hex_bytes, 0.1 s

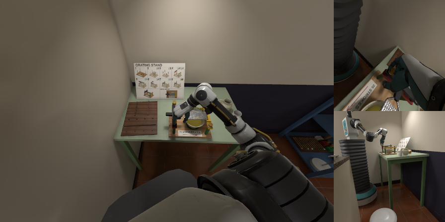R 75 528 379, -1 100 0, -97 0 -23, 25, tips 16 22 124, 16 80 126, 6 44 74, -10 40 66, -22 39 59. Base. Head -26 49. Camera 1548, 0 75 66, 100 0 0

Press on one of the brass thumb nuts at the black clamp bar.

7E5824802800800800B7F8008008007F2801802800800800800800800800800800800800800800800
